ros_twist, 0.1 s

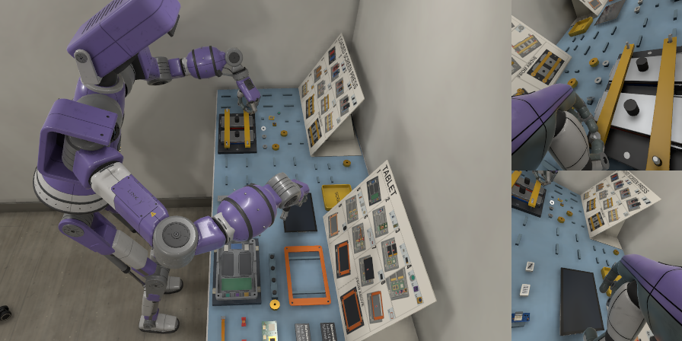R 551 -146 123, 0 0 -100, 51 86 0, 36, tips 15 11 112, 15 82 114, 6 43 74, -10 40 66. L 424 410 34, -10 4 -99, -71 69 10, 5, tips 18 -32 107, 18 -58 108, 7 -44 68, -10 -41 60. Base. Camera 429 -907 1112, 2 68 -74, 100 -2 0

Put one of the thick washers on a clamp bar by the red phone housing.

right_twist: {linear: {x: 0.000, y: 0.000, z: 0.000}, angular: {x: 0.00, y: 0.00, z: 0.00}}
right_gripper: {position: 0.036}
right_thumb: {thumb_x: 0.000, thumb_y: 0.000, thumb_z: 0.000}
right_index: {index_x: 0.000, index_y: 0.000, index_z: 0.000}
right_middle: {middle_x: 0.000, middle_y: 0.000, middle_z: 0.000}
right_ring: {ring_x: 0.000, ring_y: 0.000, ring_z: 0.000}
left_twist: {linear: {x: 0.000, y: 0.000, z: 0.000}, angular: {x: 0.00, y: 0.00, z: 0.00}}
left_gripper: {position: 0.004}
left_thumb: {thumb_x: 0.004, thumb_y: 0.010, thumb_z: 0.005}
left_index: {index_x: 0.000, index_y: -0.020, index_z: 0.005}
left_middle: {middle_x: 0.000, middle_y: 0.000, middle_z: 0.000}
left_ring: {ring_x: 0.000, ring_y: 0.000, ring_z: 0.000}
cmd_vel: {linear: {x: 0.000, y: 0.000}, angular: {z: 0.00}}
